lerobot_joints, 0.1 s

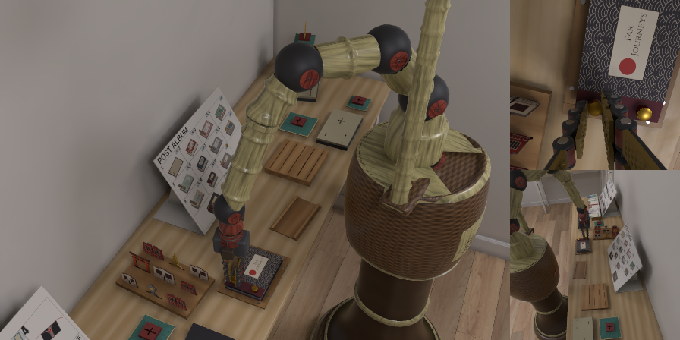R joints -61 38 38 83 0 21 -55, 296 487 58, -1 0 -100, -90 -44 1, 16. Torso joints 412. Base. Camera -431 1282 1447, 46 -57 -67, -79 -62 -1
{"j1.pos": -61.3, "j2.pos": 38.3, "j3.pos": 38.0, "j4.pos": 83.2, "j5.pos": 0.4, "j6.pos": 20.6, "j7.pos": -54.9, "grip.pos": 12, "t1.pos": 411.9, "forward.pos": 0.0, "left.pos": 0.0, "turn_left.pos": 0.0}

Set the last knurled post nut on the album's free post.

{"j1.pos": -61.3, "j2.pos": 38.5, "j3.pos": 38.1, "j4.pos": 83.1, "j5.pos": 0.3, "j6.pos": 20.4, "j7.pos": -54.9, "grip.pos": 0, "t1.pos": 411.9, "forward.pos": 0.0, "left.pos": 0.0, "turn_left.pos": 0.0}
